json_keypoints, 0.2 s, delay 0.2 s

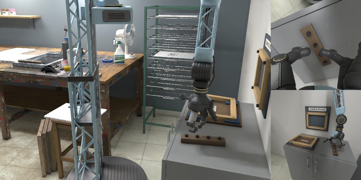R 463 -408 69, 1 0 -100, 68 74 0, 25, tips 0 -27 158, 30 124 157, 0 21 160, -30 125 157. Camera 125 -1502 641, 4 94 -33, 100 -5 0
{"arm": {"points": [462.8, -408.0, 189.4, 448.2, -424.7, 69.3, 478.7, -391.6, 69.5], "thumb": [0.0, -27.3, 158.2], "index": [30.3, 124.4, 156.8], "middle": [0.0, 21.0, 160.4], "ring": [-30.3, 124.5, 157.2]}}

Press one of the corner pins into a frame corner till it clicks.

{"arm": {"points": [464.6, -407.1, 156.3, 452.0, -421.6, 36.3, 478.5, -392.9, 36.4], "thumb": [0.0, -24.0, 158.0], "index": [30.3, 125.3, 156.8], "middle": [0.0, 20.7, 159.3], "ring": [-30.3, 124.5, 156.2]}}
